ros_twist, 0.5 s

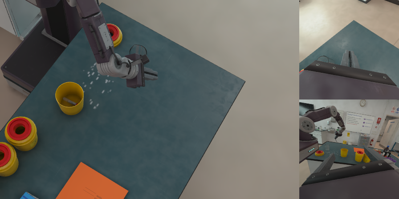R 405 -62 326, 0 100 -10, 93 4 36, 110. L 163 687 190, -51 39 -77, 79 57 -23, 7. Camera 863 962 1710, -37 -14 -92, -51 86 7

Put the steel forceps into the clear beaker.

right_twist: {linear: {x: 0.000, y: 0.000, z: 0.000}, angular: {x: 0.00, y: 0.00, z: 0.00}}
right_gripper: {position: 0.110}
left_twist: {linear: {x: -0.114, y: -0.099, z: 0.040}, angular: {x: 0.51, y: 0.52, z: 0.89}}
left_gripper: {position: 0.000}
